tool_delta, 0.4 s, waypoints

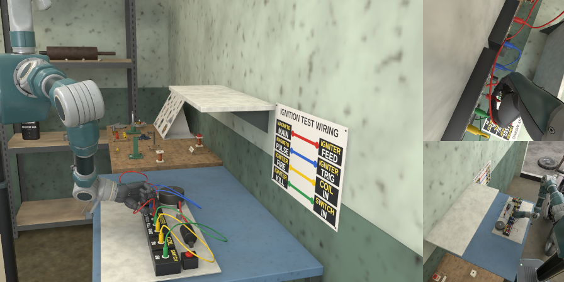R -160 510 1124, 86 36 -35, 37 1 93, 1, tips 17 35 106, 18 56 108, 6 45 63, -10 43 56, -22 42 51. Base. Camera 584, 0 25 97, 100 -2 0

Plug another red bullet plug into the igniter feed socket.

R509499504500500500499t503518490i504483489m500500500r500499500l501500500
